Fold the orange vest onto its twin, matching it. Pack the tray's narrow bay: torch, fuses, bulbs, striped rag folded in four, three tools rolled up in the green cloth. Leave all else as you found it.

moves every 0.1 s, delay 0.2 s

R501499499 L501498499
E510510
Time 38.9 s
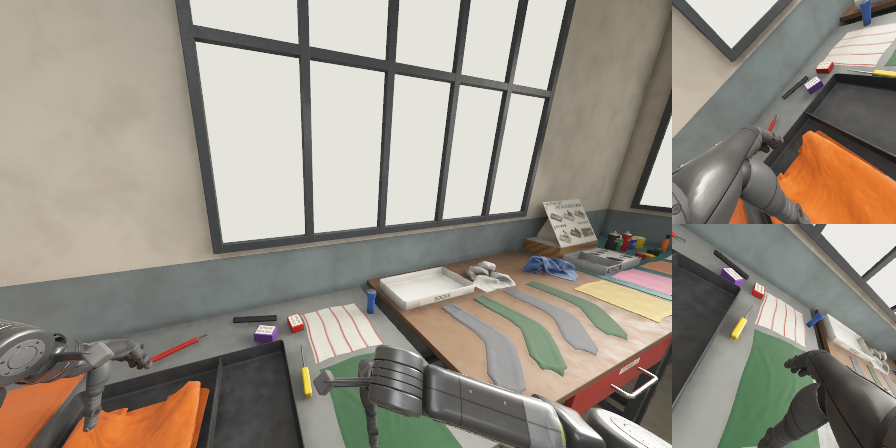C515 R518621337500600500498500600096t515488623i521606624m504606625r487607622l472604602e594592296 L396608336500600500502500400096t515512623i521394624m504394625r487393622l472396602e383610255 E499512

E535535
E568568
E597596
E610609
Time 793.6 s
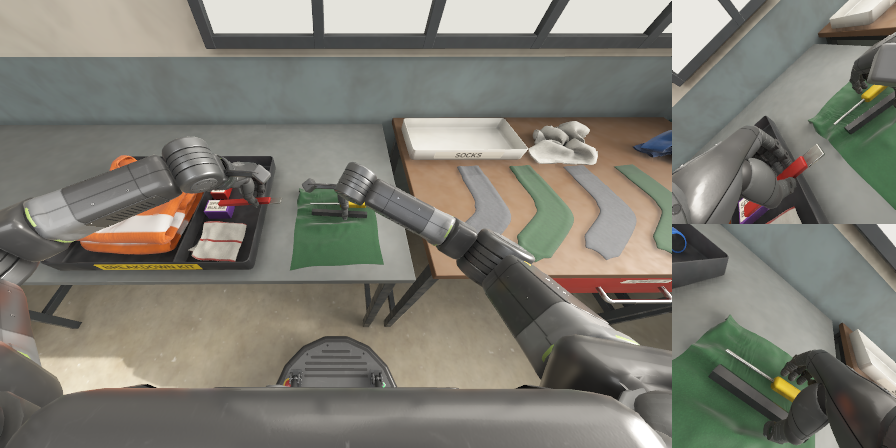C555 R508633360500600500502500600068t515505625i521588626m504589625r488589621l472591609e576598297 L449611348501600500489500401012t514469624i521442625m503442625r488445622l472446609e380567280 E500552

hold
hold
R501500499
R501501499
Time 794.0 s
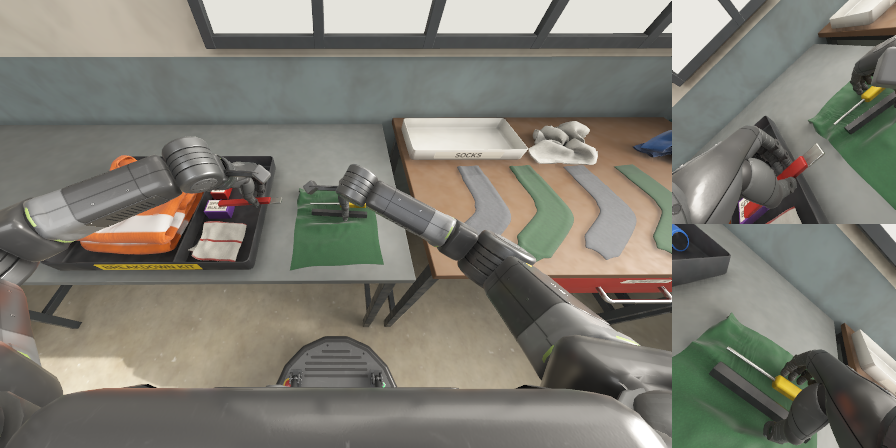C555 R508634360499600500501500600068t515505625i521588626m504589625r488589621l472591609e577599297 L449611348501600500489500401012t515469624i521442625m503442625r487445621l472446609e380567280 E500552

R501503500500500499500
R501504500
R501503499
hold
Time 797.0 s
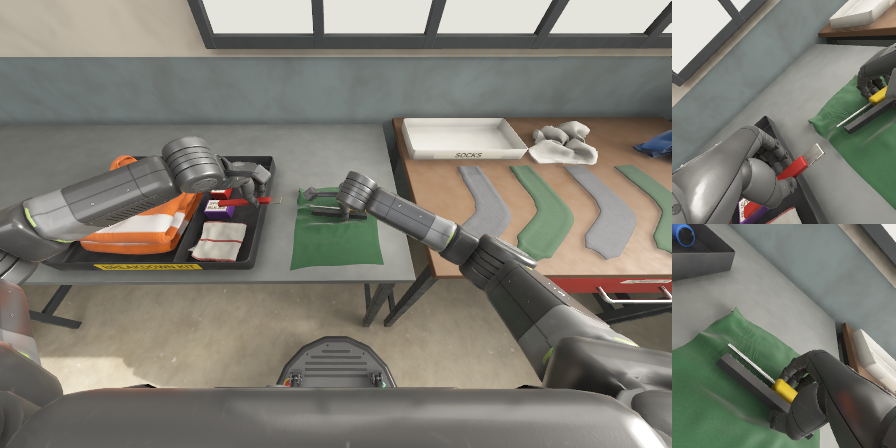C555 R508636358500600501500499600038t516519624i521573626m504572625r487570621l473568609e577600295 L449611348501600500489500401012t515469624i521442625m503442625r487445621l472446609e380567280 E500552

Rr500497499
hold
hold
hold
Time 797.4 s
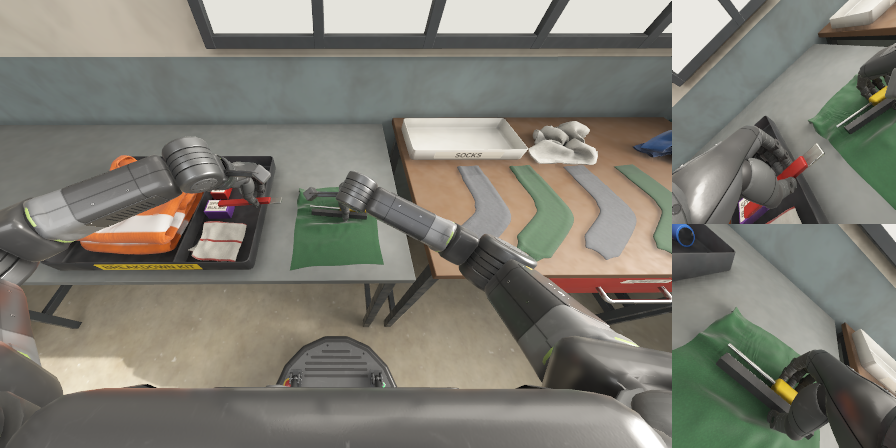C555 R508636358500600501500499600038t516519624i521573626m504572625r487570622l473568609e577600295 L449611348501600500489500401012t515469624i521442625m503442625r487445621l472446609e380567280 E500552

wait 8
Rt500523494
hold
R501498499
R501496499
R501494499
R501493499499499501500t501523495
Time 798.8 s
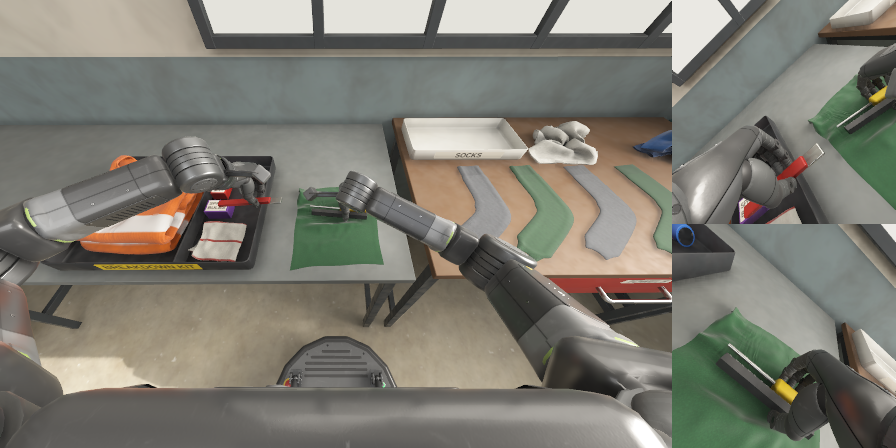C555 R508636358500600501500499600038t516519624i521573626m504572625r487570621l473568609e577600295 L449611348501600500489500401012t515469624i521442625m503442625r487445621l472446609e380567280 E500552

R501494499i499487497m500492498e502495503
R500492500
R500492500r501498500
R500494499
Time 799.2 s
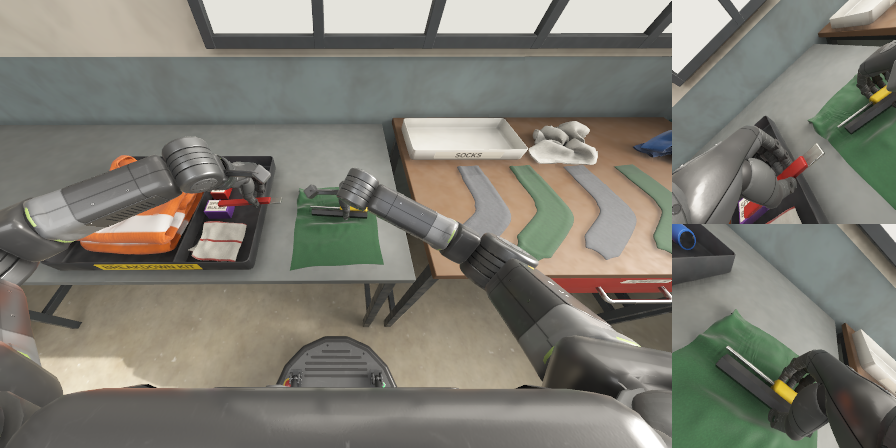C555 R508634358500600500499500600036t516520624i521572625m504571625r487570621l473568609e578598296 L449611348501600500489500401012t515469624i521442625m503442625r487445621l472446609e380567280 E500552

R501496499m501493498
R501497499r500497499
hold
hold
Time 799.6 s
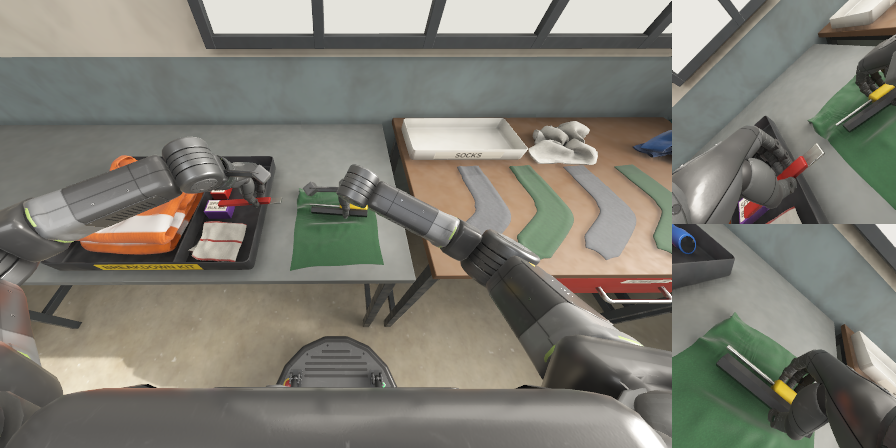C555 R508632358500600500499500600036t516520624i521572625m504571625r488570621l473568609e578598297 L449611348501600500489500401012t515469624i521442625m503442625r487445621l472446609e380567280 E500552

Rr500498500
hold
hold
Rr500497499
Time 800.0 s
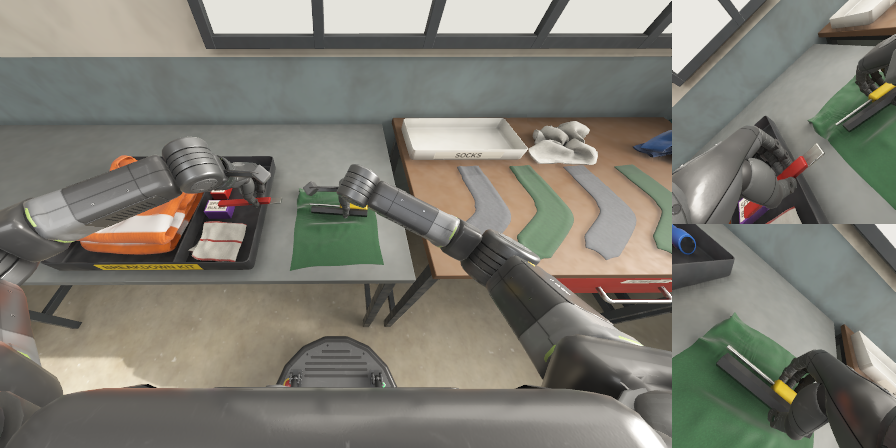C555 R508632358500600500499500600036t516520624i521572625m504571625r487569621l473568609e578598297 L449611348501600500489500401012t515469624i521442625m503442625r487445621l472446609e380567280 E500552

hold
hold
hold
hold
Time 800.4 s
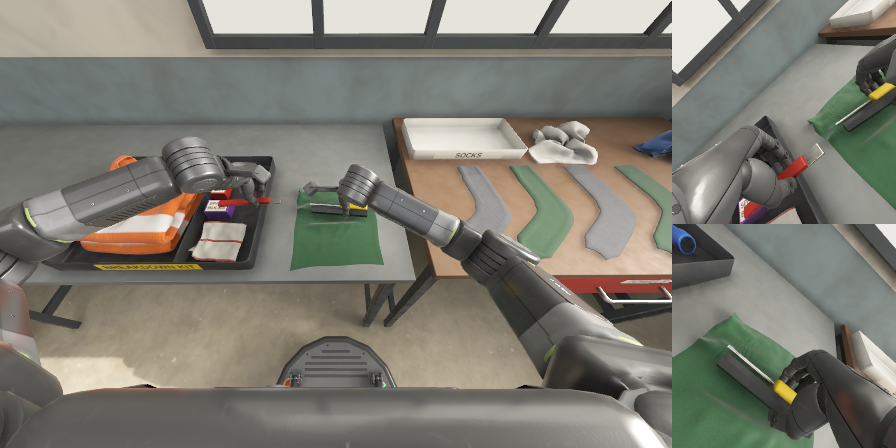C555 R508632358500600500499500600036t516520624i521572625m504571625r487569621l473568609e578598297 L449611348501600500489500401012t515469624i521442625m503442625r487445621l472446609e380567280 E500552

hold
hold
hold
Rt500522495
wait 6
Li499516494m502514493r500499501
hold
hold
hold
hold
hold
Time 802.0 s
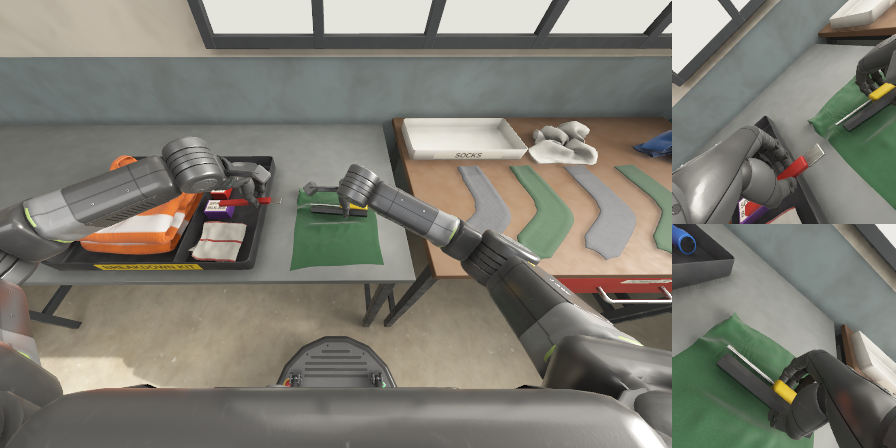C555 R508632358500600500499500600036t516520624i521572625m504571625r487569621l473568609e578598297 L449611348501600500489500401012t515469624i522442626m505442626r488445622l472446609e380567280 E500552

hold
Ri500487497 Lr500501500
hold
hold
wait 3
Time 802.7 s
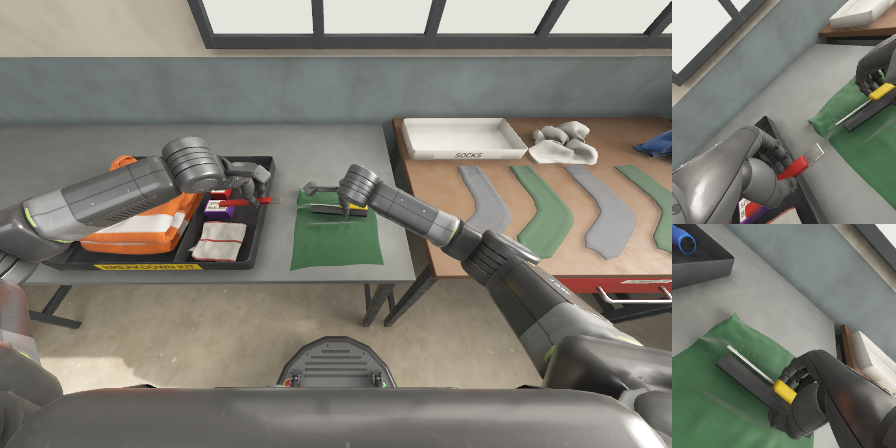C555 R508632358500600500499500600036t516520624i521572625m504571625r487569621l473568609e578598297 L449611348501600500489500401012t516469624i522442626m505442626r487445622l472446609e380567280 E500552

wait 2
R500498497500499500500
R499497494500498500500
R499497490500496500500
R498497489501495500500
R498498488501494500500
R498499488500494500500
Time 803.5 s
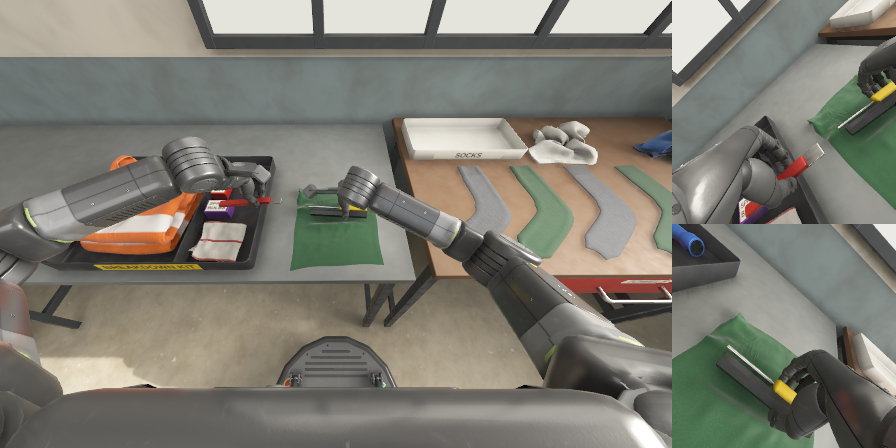C555 R507632355500600500495500600036t516520624i521572625m504571625r487569621l473568609e579598296 L449611348501600500489500401012t516469624i522442626m505442626r487445622l472446609e380567280 E500552

R498500489500494500500
R497500490500494500500
R497500491500495500500
R499500494500496500500
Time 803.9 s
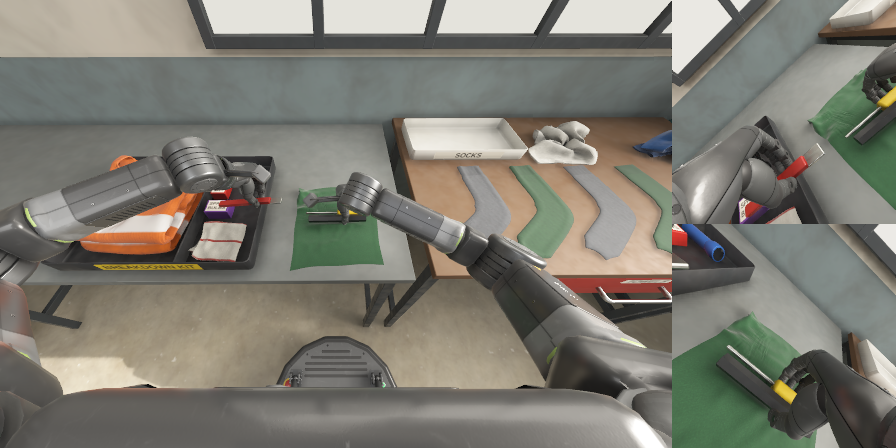C555 R506632351500600500488500599036t516520624i521572625m504571625r487569621l473568609e581599295 L449611348501600500489500401012t516469624i522442626m505442626r487445622l472446609e380567280 E500552

R500500497
R501499498
Rm500492498
R501498499
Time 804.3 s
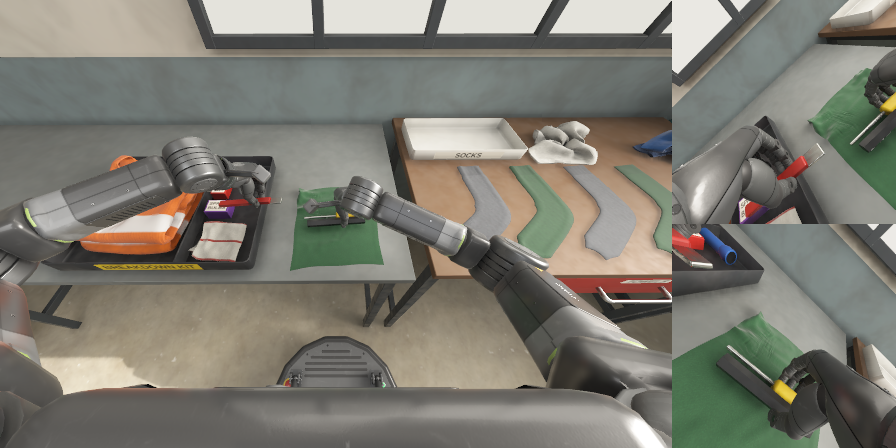C555 R505633349500600500483500599036t516520624i521572625m504571625r487569621l473568609e582599294 L449611348501600500489500401012t516469624i522442626m505442626r487445622l472446609e380567280 E500552

hold
Rm500493498 Lr500502500
Ri500487497
R501499499
R501501499
R501502499
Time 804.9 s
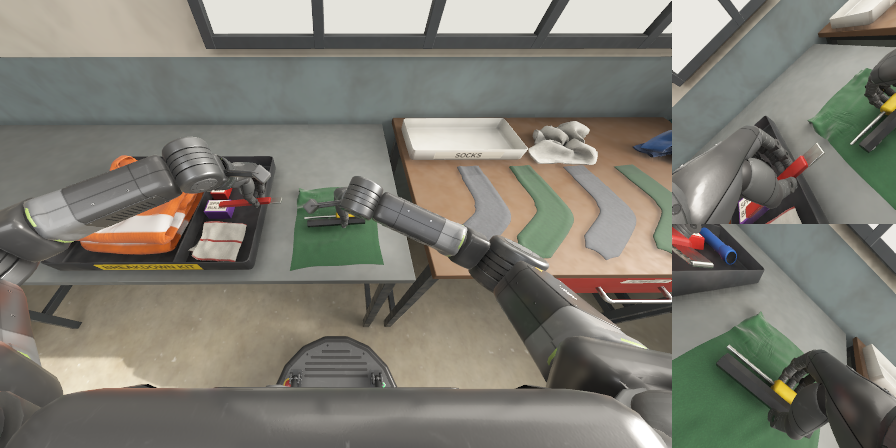C555 R505633350500600500483500599036t516520624i521572625m504571625r487569621l473568609e582599294 L449611348501600500489500401012t516469624i522442626m505442625r487446622l472446609e380567280 E500552

R501503499
R501502499 Lr501502499
R501502499
R501502500500500501500
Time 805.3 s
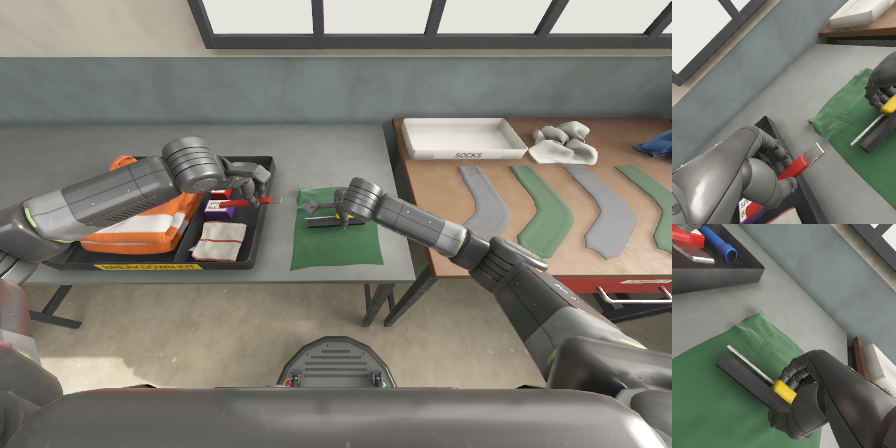C555 R505634349500600500483500599036t516520624i521572625m504571625r487569621l473568609e582600294 L449611348501600500489500401012t516469624i522442626m505442625r487446622l472446609e380567280 E500552

R500502500
R501502499
R501504499
R501499499
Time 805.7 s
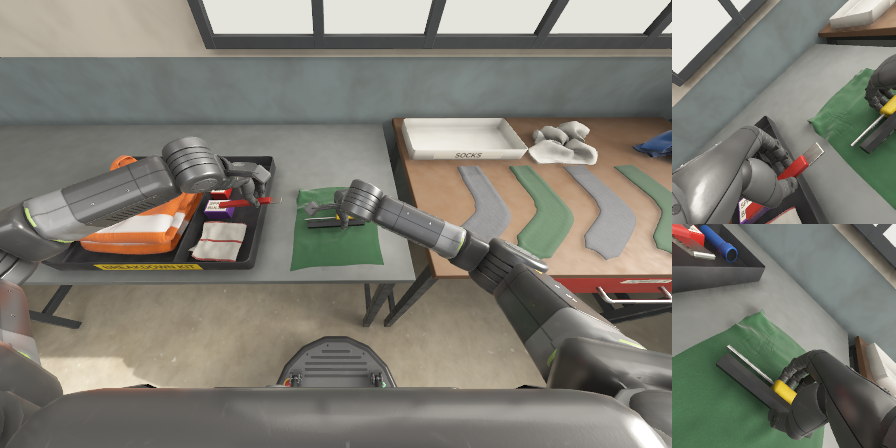C555 R505635350499600500483500599036t516520624i521572625m504571625r487569621l473568609e582600293 L449611348501600500489500401012t516469624i522442626m505442625r488447622l472446609e380567280 E500552

hold
hold
hold
R501499499
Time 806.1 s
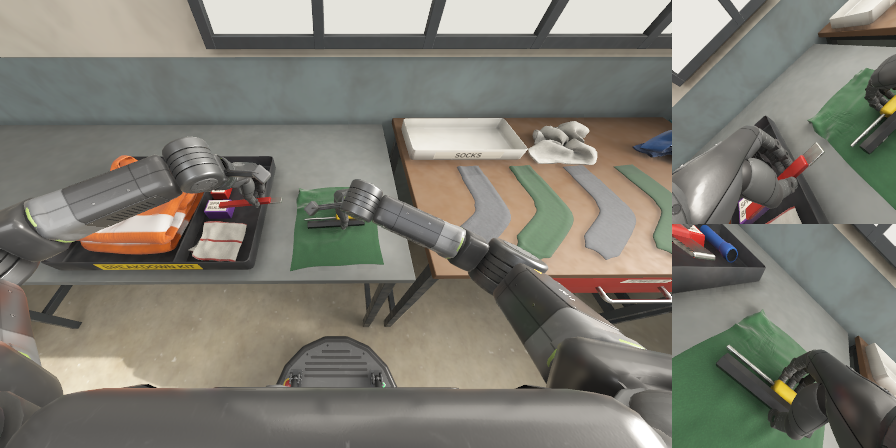C555 R505635350500600500483500599036t516520624i521572625m504571625r487569621l473568609e582600294 L449611348501600500489500401012t516469624i522442626m505442625r488447622l472446609e380567280 E500552

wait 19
Rm500492498
Rt501522495
hold
hold
hold
Rr500498500
hold
hold
Rr500497499
hold
hold
hold
hold
hold
hold
hold
R501500499
hold
R501501499
hold
hold
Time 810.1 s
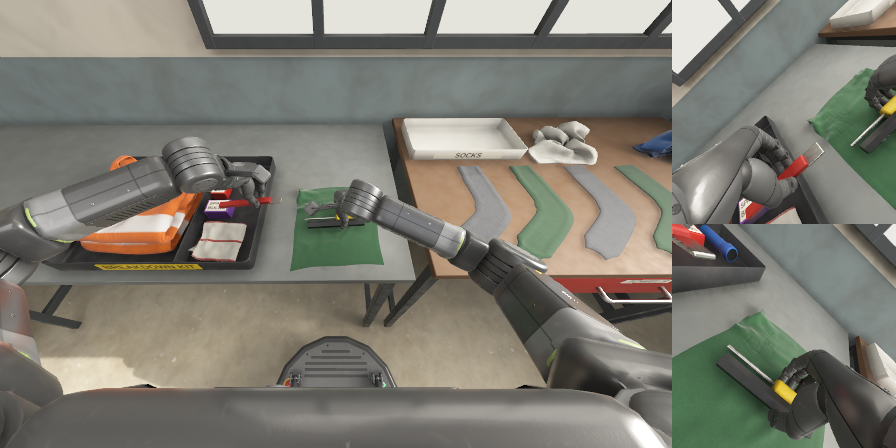C555 R505635350500600500483500599036t516520624i521572625m503571625r487569621l473568609e582600293 L449611348501600500489500401012t516469624i522442626m505442625r488447622l472446609e380567280 E500552

Rr501498500
R501499499t500522495
hold
Rm501493497r500497499
hold
Rt500520496i500489498m501493498
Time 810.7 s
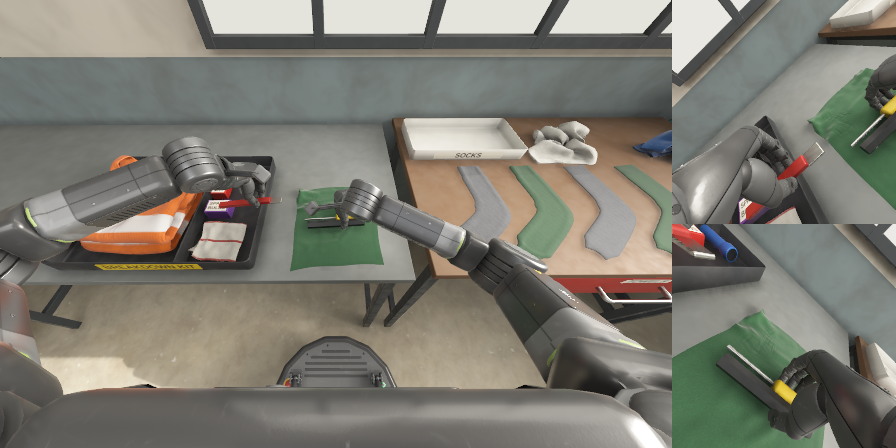C555 R505635350500600500483500599036t516520624i521572625m503571625r488569622l473568609e582600294 L449611348501600500489500401012t516469624i522442626m505442625r488447622l472446609e380567280 E500552

Rt500509498i500495499m500497499r500499500
Rt500500499i500501500m499500500r500501500
Rt500499500i500501500m499501500l500501500
Rt500499500i500502500m500502500r500502500l500502500
Rt500499500i500502500m500502500r500503500l500503500
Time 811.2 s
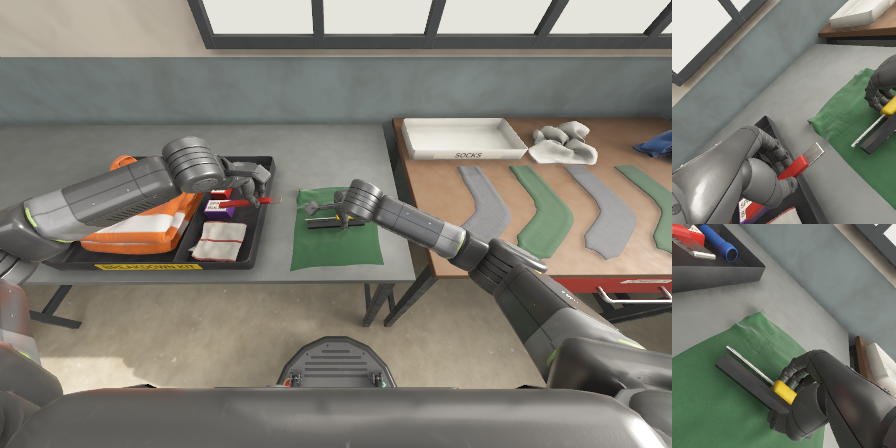C555 R505635350500600500483500599039t516518624i521573625m503571625r487570621l473568609e582600294 L449611348501600500489500401012t516469624i522442626m505442625r488447622l472446609e380567280 E500552

Rt500497500i500504500m500504500r500504500l500505500
Rt500496500i500504500m500505500r500507500l500511500
Rt500498500r500506500
Rm501502500l500506500
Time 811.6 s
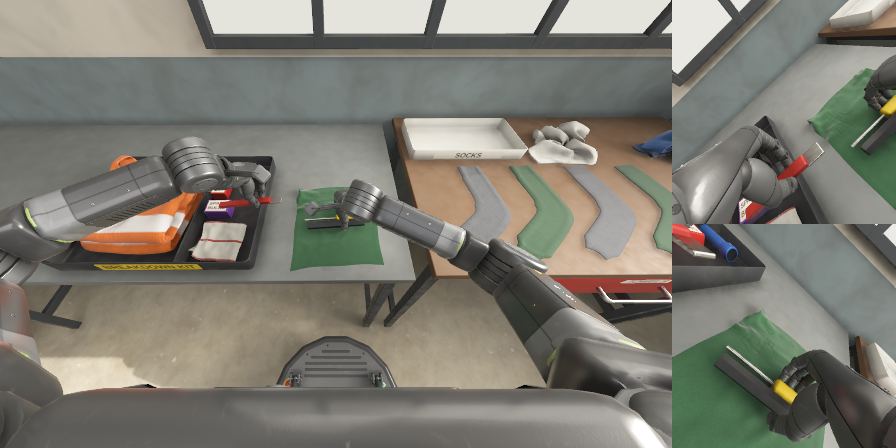C555 R505635350500600500483500599045t516516624i521577626m503575625r487574621l473572609e582600293 L449611348501600500489500401012t516469624i522442626m505442625r488447622l472446609e380567280 E500552

Rt499501500
hold
hold
Rt500501500
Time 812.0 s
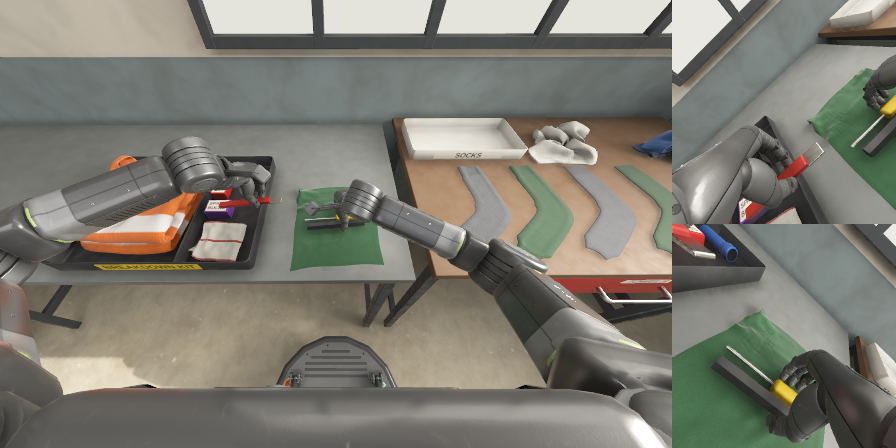C555 R505635350500600500483500599049t515514624i521578626m504578625r487579621l472581609e582600293 L449611348501600500489500401012t516469624i522442626m505442625r488447622l472446609e380567280 E500552

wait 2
R501497499
R501495499
R501492499500500499500
R501490499
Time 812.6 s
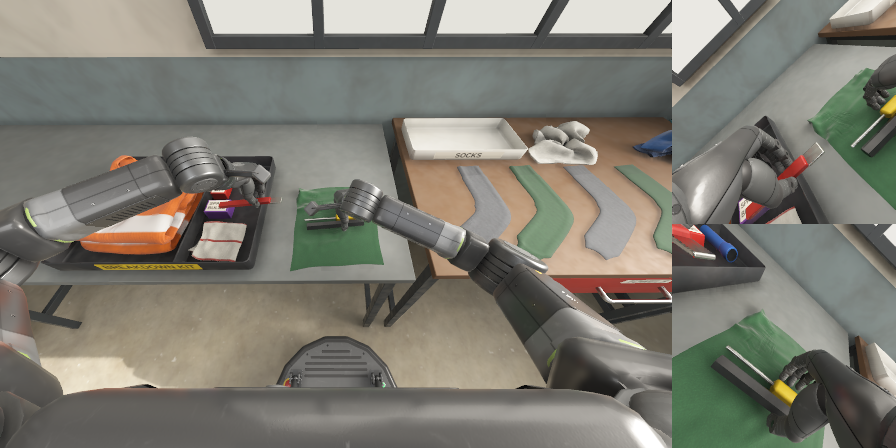C555 R505635350500600500483500599048t515515624i521578626m504578625r487579621l472581609e582600293 L449611348501600500489500401012t516469624i522442626m505442625r488447622l472446609e380567280 E500552

R501488498
R501488498
R501489498
R501492499
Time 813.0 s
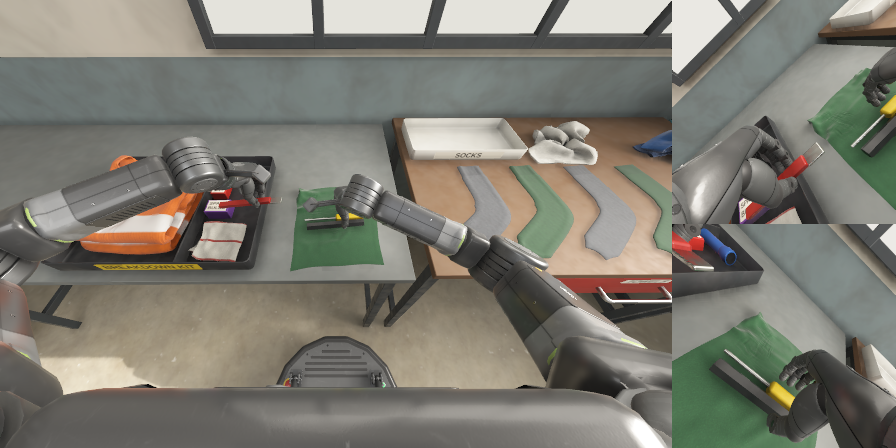C555 R505631349501600500483500599048t515515624i521578626m504578625r487579621l472581609e581599294 L449611348501600500489500401012t516469624i522442626m505442625r488447622l472446609e380567280 E500552

R501495499
hold
hold
hold
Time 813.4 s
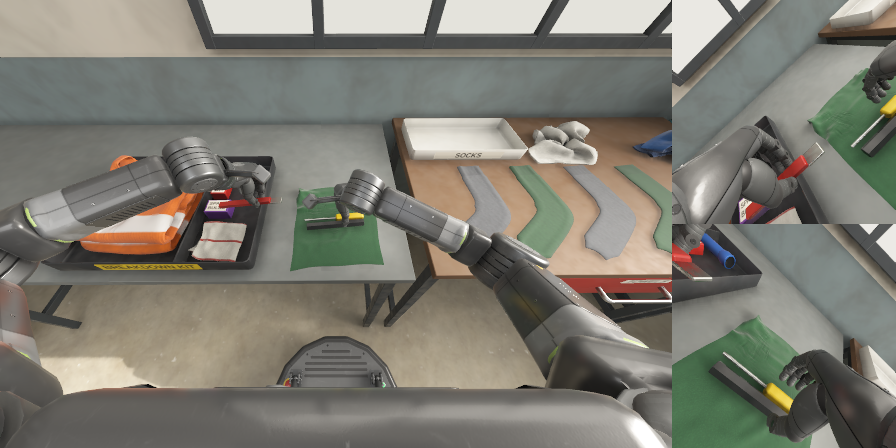C555 R505629349501600500483500599048t515515624i521578626m504578625r487579621l472581609e581598295 L449611348501600500489500401012t516469624i522442626m505442625r488447622l472446609e380567280 E500552

R505496501500498500500 L503498499
R510494502500495500500 L505499499
R517490505500491501500 L507499499
R521489506500488501500 L509500498500499501500
R526487508500485500500 L512500498
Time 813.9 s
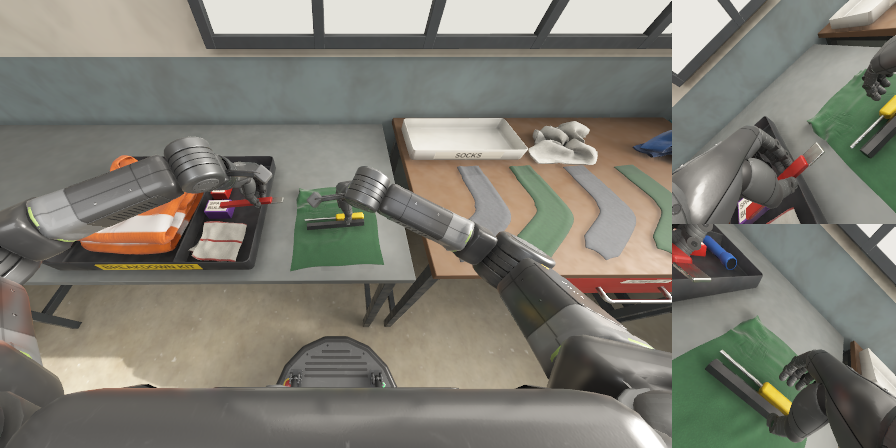C555 R508627350501600500479500598048t515515624i521578626m504578625r487579621l472581609e583597295 L450611348501600500489500401012t516469624i522442626m505442625r488447622l472446609e380567281 E500552

R529486510500483500500 L514500498
R529489512500482500500 L515501497500499500500
R528492513500482501500 L516501497500498500500
R526495513500481501500 L517502497
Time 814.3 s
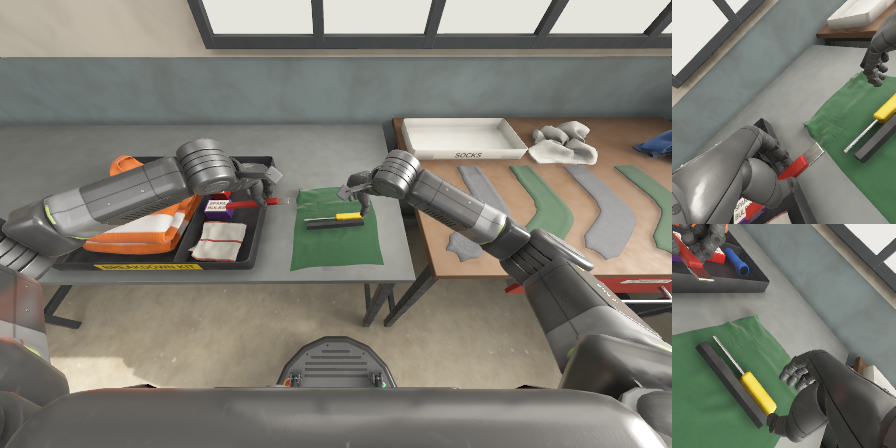C555 R518623354500600500458500591048t515515624i521578626m504578625r487579621l472581609e593592293 L455612347500600500490500400012t516469624i522442626m505442625r488447622l472446609e383568283 E500552

R525496514500481500500 L517502498500498500500
R524498514500481500500 L517503498
R522498514500481500500 L517503498500498500500
R521498515500481500500 L517503497
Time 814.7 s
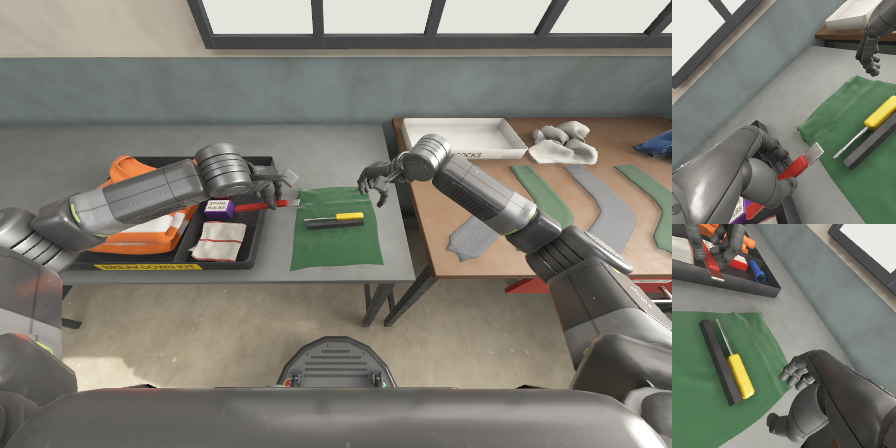C555 R529621360500600499434501575048t515515624i521578626m504578625r487579621l472581609e602586291 L462613347500600500493500400012t516469624i522442626m505442625r488447622l472446609e388571289 E500552

R519498515501482500500 L518503497500498500500
R516498514501484500500 L516503497
R513498512501486500500e496492507 L514503497
R509499509500489500500 L510502498500499500500
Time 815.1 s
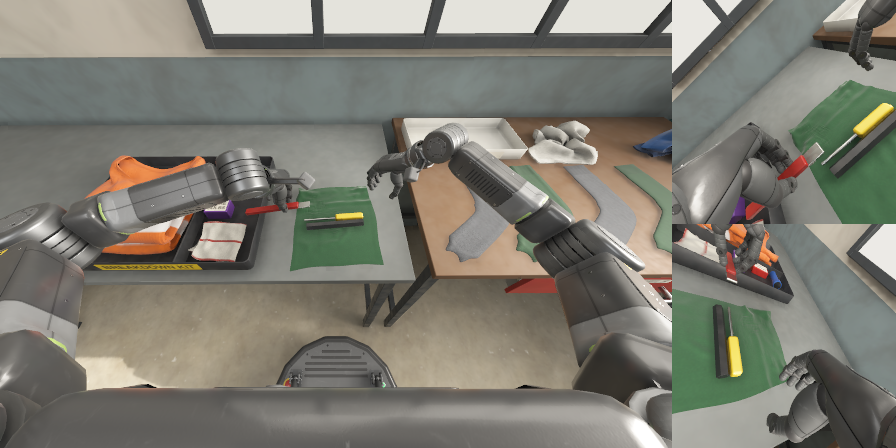C555 R536621366500600500419500559048t515515624i521578626m504578625r487579621l472581609e603584292 L468615346500600500495500400012t516469624i522442626m505442625r488447622l472446609e392573292 E500552

R506499506500492500500 L507501498
Lt500472489i498515494m499512493r500502499
L501499499
hold
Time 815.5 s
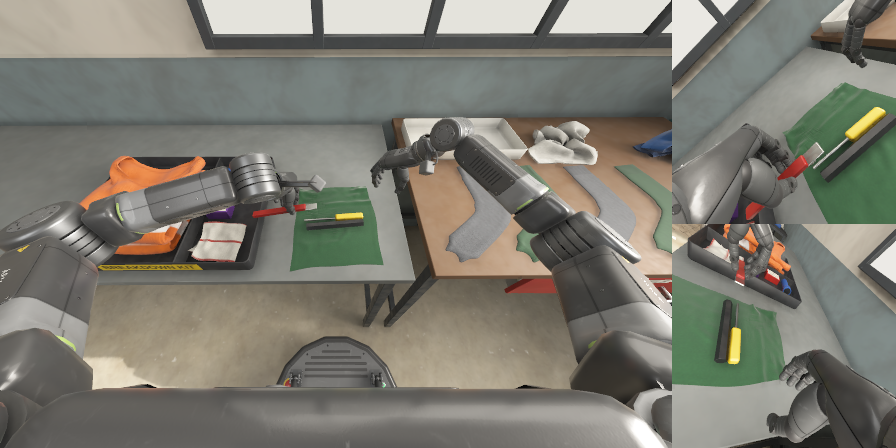C555 R539621369500600500412500547048t515515624i521578626m504578625r487579621l472581609e601582294 L472616345500600500496500400012t516469624i522442626m505442625r488447622l472446609e396575294 E500552

Lt501471489m501510495
hold
L502498499501499501500
L506498499501499502500
L512499499501500503500e513498511
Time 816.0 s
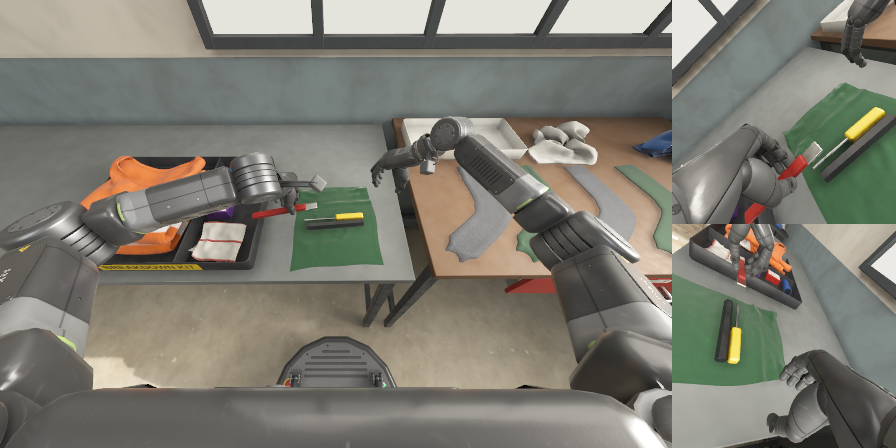C555 R539621370500600500412500547048t515515624i521578626m504578625r487579621l472581609e601582295 L472616346500600500496500400012t516469624i520441626m504443625r488448621l472446609e396575294 E500552

L517500499500500504500e519498514
L522501500501499505500t500472489i500516494e526500517
L527502500501498506500
L530505499502499506500
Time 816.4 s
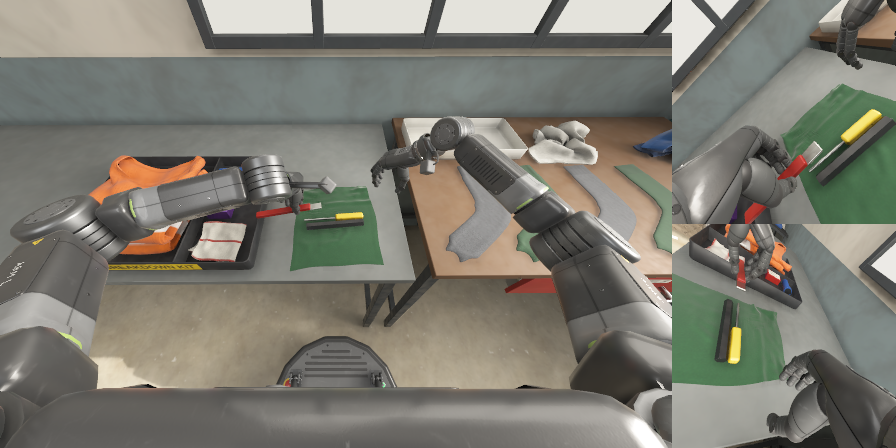C555 R539621370500600500412500547048t515515624i521578626m504578625r487579621l472581609e601581295 L477616346496600501497500400012t516469624i520441626m504443625r488448621l472446609e403575300 E500552

L531506499502499505500
L530508500502499504500
L529509500501499503500
L528510499501499502500
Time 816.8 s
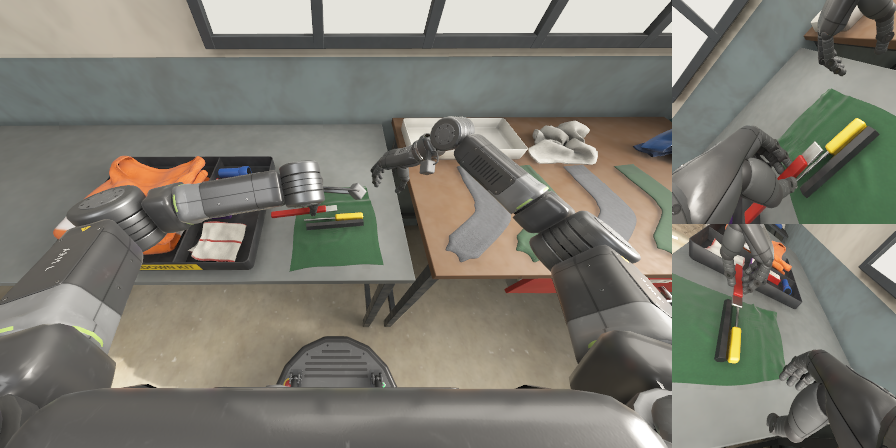C555 R539621369500600500412500547048t515515624i521578626m504578625r487579621l472581609e601582295 L487618346489599503499502400012t516469624i521441626m504443625r488447621l472446609e414576305 E500552

L527512499e529505506
L524513499502500500500e525505504
L520512500502500500500t499472488m501511494
L514511500
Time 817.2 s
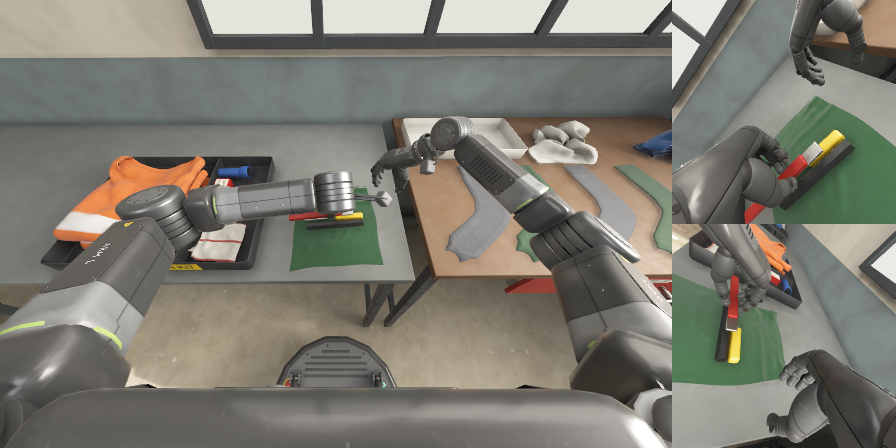C555 R539621369500600500412500547048t515515624i521578626m504578625r487579621l472581609e601582295 L498623346486599503500503400012t516469624i521441626m504443625r488447621l472446609e426579308 E500552

L510509500
L505505499
hold
L500499499
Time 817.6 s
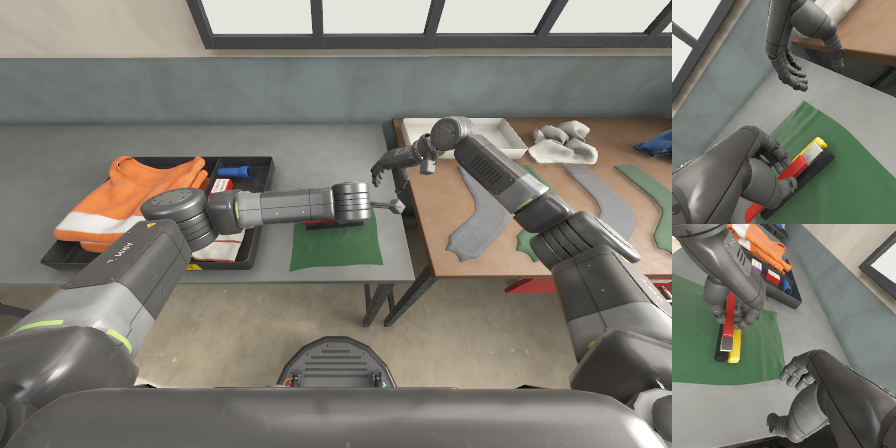C555 R539621369500600500412500547048t515515624i521578626m504578625r487579621l472581609e600582295 L505628347485599505500505400012t515469624i521441626m504442625r488447621l472446609e433582308 E500552

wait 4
L498499499
hold
hold
hold
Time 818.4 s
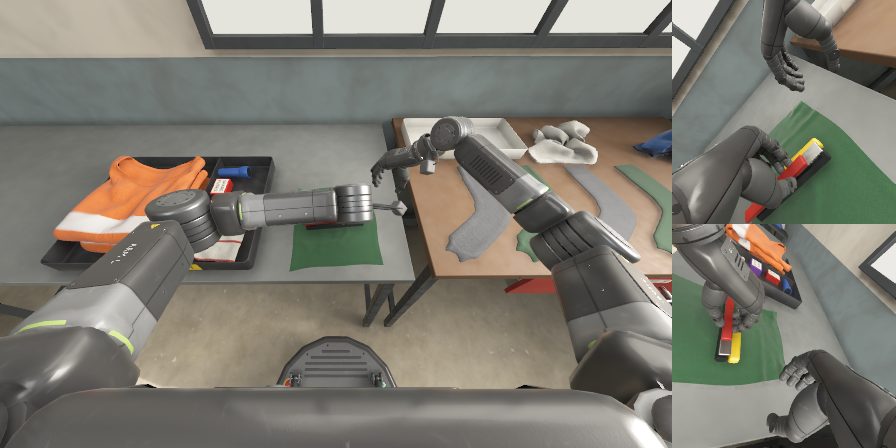C555 R539621369500600500412500547048t515515624i521578626m504578625r487579621l472581609e601582295 L505628346486599505500505400012t515469624i521441626m504442625r488447621l472446609e433582308 E500552

L500500499
L501501499
L501503499t499473489r500501500
L501502499501500499500
L501501499
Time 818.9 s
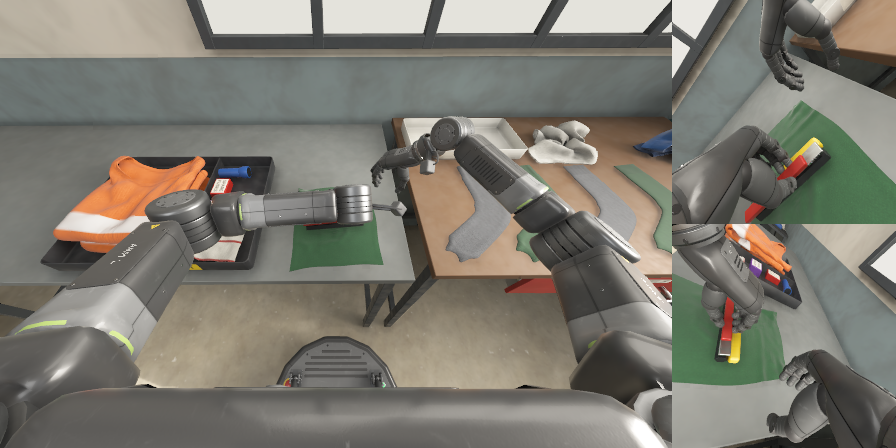C555 R539621369500600500412500547048t515515624i521578626m504578625r487579621l472581609e601582295 L506629346486599505500505400012t515469624i521441626m504442625r488447621l472446609e434582308 E500552

hold
hold
hold
L499499499
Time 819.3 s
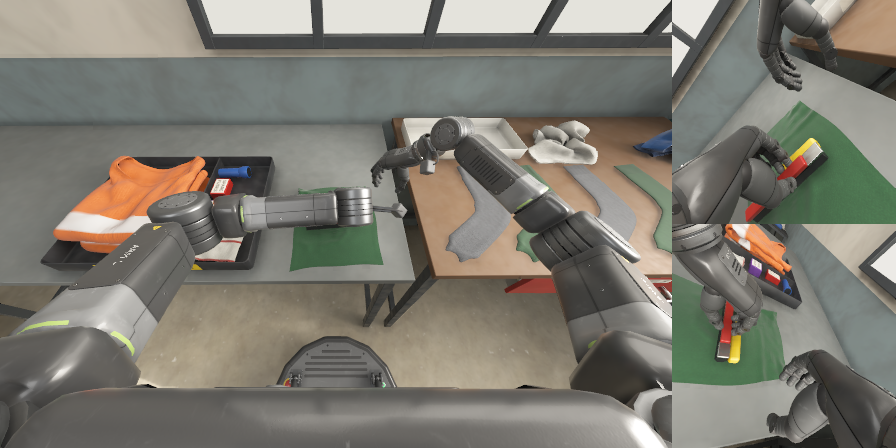C555 R539621369500600500412500547048t515515624i521578626m504578625r487579621l472581609e601582295 L506630346486599506500506400012t515469624i521441626m504442625r488447622l472446609e434583308 E500552

L499500499
L499501499
L499502499
L499502499500501500500
L499502499
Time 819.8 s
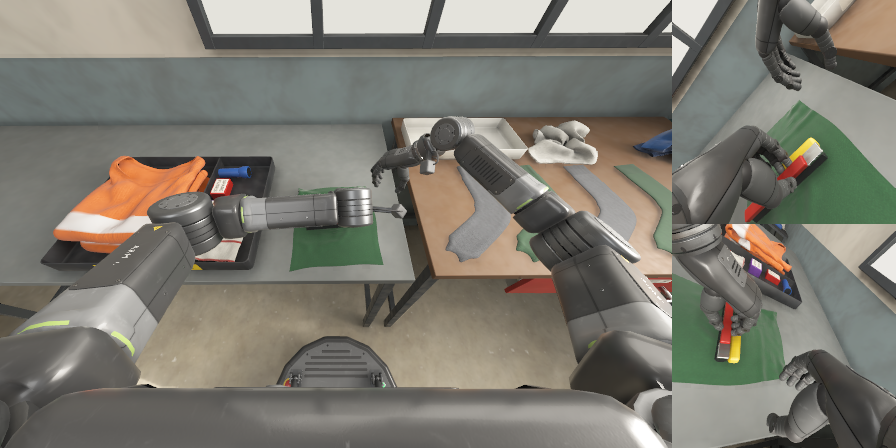C555 R539621369500600500412500547048t515515624i521578626m504578625r487579621l472581609e601582295 L506631346486599506500506400012t515469624i521441626m504442625r488447622l472446609e434583308 E500552

L499502499
L499499499
hold
hold
hold
